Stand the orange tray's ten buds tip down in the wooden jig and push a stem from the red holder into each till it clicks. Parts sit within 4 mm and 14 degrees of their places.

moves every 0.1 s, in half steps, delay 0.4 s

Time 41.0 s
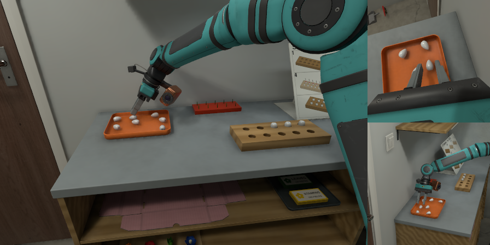C526 R446583447443582494489500599032

hold
hold
R502496500500500500482
hold
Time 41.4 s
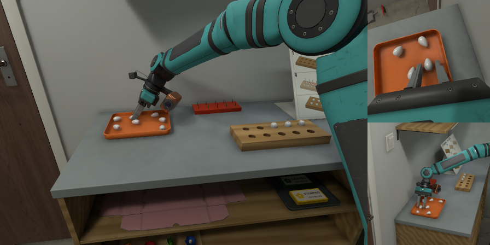C526 R446588447443582494489500599032

hold
hold
hold
hold
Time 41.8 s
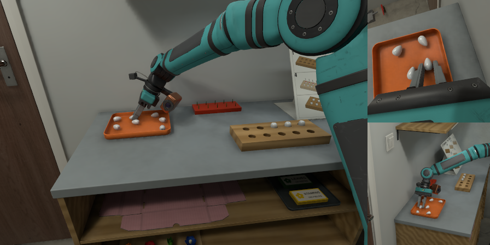C526 R446588447443582494489500599020

R502486498
R505472497
R521454494500496498500
R542442487502492491500
R577440476504480479500
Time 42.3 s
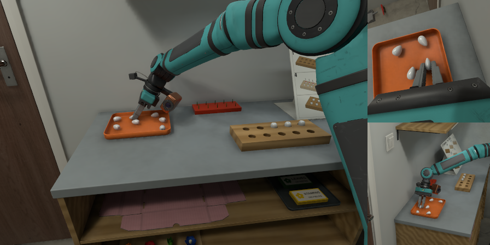C526 R446588447443582494489500599015

R604442468508468466500
R625452463510458457500
R631462460515454453500
R633470458521452450500
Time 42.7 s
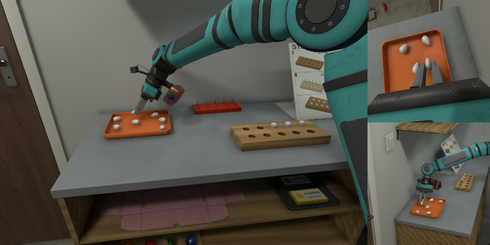C526 R452579445448585492484499599015

R635474458525450450500
R636478457529448451500
R637482455533448452500
R638484456537448456500
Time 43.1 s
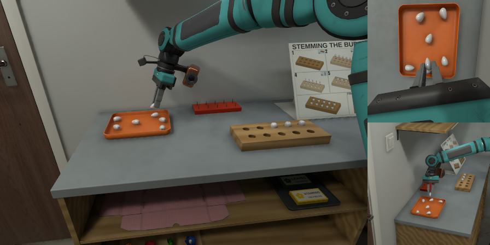C526 R472573439471595489461499592015

R638486457540448458500
R639490458542448463500
R638494458545448466500
R637496456548448471500
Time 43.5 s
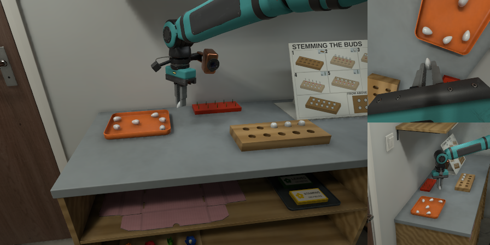C526 R500569430505600506431499572015

R637498455551448474500
R636504456553450480500
R637508458552452485500
R626516459546456490500
